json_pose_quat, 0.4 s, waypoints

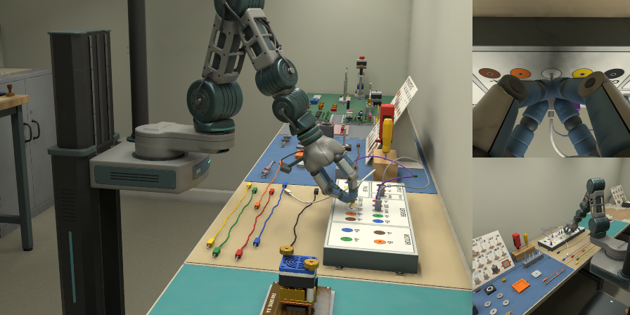R 584 -117 77, 56 0 -83, 58 71 39, 5, tips 0 -7 157, 10 0 157, 0 17 155, -18 0 155. Base. Camera 617 -1551 525, -21 95 -24, 98 22 1
{"arm": {"position": [0.584, -0.117, 0.077], "rotation": [0.271, 0.362, 0.885, 0.112], "gripper": 0.005, "thumb": [0.000, -0.007, 0.157], "index": [0.010, 0.000, 0.157], "middle": [0.000, 0.017, 0.155], "ring": [-0.018, 0.000, 0.155]}, "base": [0.000, 0.000, 0.000]}

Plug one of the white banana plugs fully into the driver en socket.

{"arm": {"position": [0.591, -0.118, 0.072], "rotation": [0.265, 0.360, 0.887, 0.111], "gripper": 0.000, "thumb": [0.000, 0.013, 0.145], "index": [-0.018, 0.000, 0.138], "middle": [0.001, -0.006, 0.141], "ring": [0.004, 0.001, 0.142]}}
